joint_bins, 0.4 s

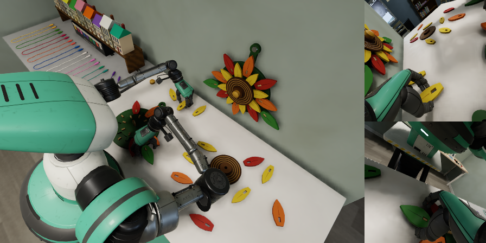R joints 73 18 -77 104 102 -91 -75, 291 54 41, -1 0 -100, -93 36 1, 59, tips 15 9 125, 24 83 125, 7 83 125, -10 40 60, -22 40 54. L joints 73 25 -51 51 90 -82 -72, 624 147 23, 0 0 -100, -4 100 0, 31, tips 15 -21 124, 23 -67 125, 6 -67 125, -10 -40 63, -21 -39 57. Torso joints 204. Base. Camera 85 -392 855, 43 44 -79, 71 -70 0

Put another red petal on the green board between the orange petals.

133 158 143 142 137 137 152 157 128 128 128 128 128 128 128 128 128 128 128 130 129 127 130 118 156 136 181 129 127 166 43 128 128 128 128 128 128 128 128 128 128 128 126 129 128 126 129 128 128 128
